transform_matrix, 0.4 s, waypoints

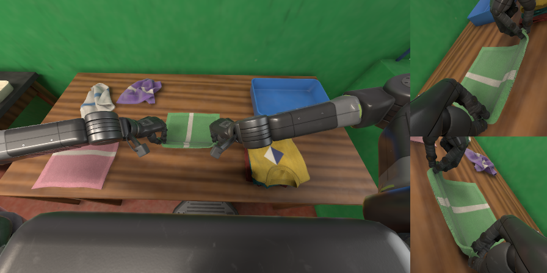R 342 -39 76, 0 0 -100, 81 59 0, 0, tips 16 36 125, 25 50 126, 5 52 125, -10 43 56, -22 42 51. L 342 175 78, 0 -1 -100, -81 58 0, 0, tips 13 -37 125, 25 -48 125, 7 -52 126, -10 -43 56, -22 -42 51. Base. Camera 80 2 565, 50 1 -87, 2 -100 0
right matrix: -0.587 0.810 -0.002 0.342 0.810 0.587 0.004 -0.039 0.004 0.001 -1.000 0.076; gripper: 0.000; thumb: 0.016 0.036 0.125; index: 0.025 0.050 0.126; middle: 0.005 0.052 0.125; ring: -0.010 0.043 0.056; little: -0.022 0.042 0.051
left matrix: -0.584 -0.812 0.001 0.342 -0.812 0.584 -0.005 0.175 0.004 -0.004 -1.000 0.078; gripper: 0.000; thumb: 0.013 -0.037 0.125; index: 0.025 -0.048 0.125; middle: 0.007 -0.052 0.126; ring: -0.010 -0.043 0.056; little: -0.022 -0.042 0.051
base: 0.000 0.000 0.000

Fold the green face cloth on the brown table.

right matrix: -0.445 0.889 -0.111 0.388 0.894 0.447 -0.006 -0.040 0.045 -0.102 -0.994 0.105; thumb: 0.020 0.073 0.106; index: 0.017 0.031 0.117; middle: 0.005 0.036 0.115; little: -0.021 0.041 0.052
left matrix: -0.438 -0.893 -0.107 0.389 -0.898 0.440 0.004 0.176 0.044 0.097 -0.994 0.107; thumb: 0.020 -0.074 0.106; index: 0.018 -0.031 0.116; middle: 0.004 -0.032 0.115
